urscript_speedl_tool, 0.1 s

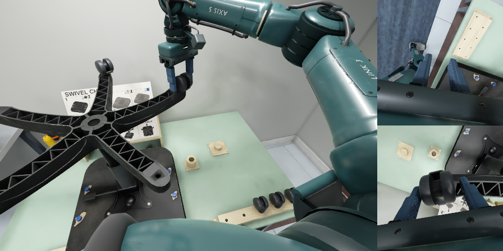R -22 244 453, 4 100 -2, -64 1 -77, 66. L -501 430 -107, 0 100 0, -38 0 92, 30. Base. Head -22 44. Camera 765, 0 69 72, 100 0 0

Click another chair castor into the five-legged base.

speedl(in_tool([0.019, -0.005, -0.162, -0.03, -0.03, -0.04]), a=5) # right
rq_move(101) # right
speedl(in_tool([0.000, 0.000, 0.000, 0.00, 0.00, 0.00]), a=5) # left
rq_move(186) # left
set_base([0.000, 0.000, 0.00])
set_head([0.00, 0.00])
